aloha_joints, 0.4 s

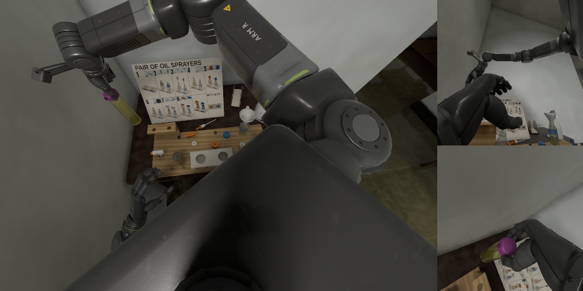R joints 101 10 -110 72 72 -59 68, 602 5 1054, -2 -1 -100, 100 8 -2, 40, tips 15 20 124, 23 76 126, 6 75 125, -10 43 56, -22 42 51. L joints -27 15 -10 108 135 -61 -89, 231 34 964, 12 -98 -13, -49 6 -87, 70, tips 15 -4 124, 21 -89 125, 4 -89 125, -13 -89 121, -28 -91 108. Torso joints 382. Base. Head -40 64. Camera 39 -39 1453, 33 -28 -90, -64 -77 0
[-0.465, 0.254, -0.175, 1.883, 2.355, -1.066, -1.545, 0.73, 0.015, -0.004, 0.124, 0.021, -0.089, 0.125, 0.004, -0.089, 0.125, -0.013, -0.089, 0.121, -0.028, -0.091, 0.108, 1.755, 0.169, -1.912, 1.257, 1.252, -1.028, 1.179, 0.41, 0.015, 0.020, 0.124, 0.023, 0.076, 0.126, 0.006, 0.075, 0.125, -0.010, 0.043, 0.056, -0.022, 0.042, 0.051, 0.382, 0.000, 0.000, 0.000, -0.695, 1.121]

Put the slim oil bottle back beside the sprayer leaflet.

[-0.465, 0.254, -0.175, 1.882, 2.355, -1.067, -1.546, 0.73, 0.015, -0.005, 0.124, 0.021, -0.089, 0.125, 0.004, -0.090, 0.125, -0.013, -0.090, 0.121, -0.027, -0.091, 0.108, 1.560, 0.015, -1.912, 0.846, 1.233, -0.921, 1.050, 0.26, 0.016, 0.037, 0.120, 0.021, 0.065, 0.124, 0.006, 0.066, 0.123, -0.010, 0.043, 0.056, -0.021, 0.041, 0.051, 0.382, 0.000, 0.000, 0.001, -0.694, 1.121]
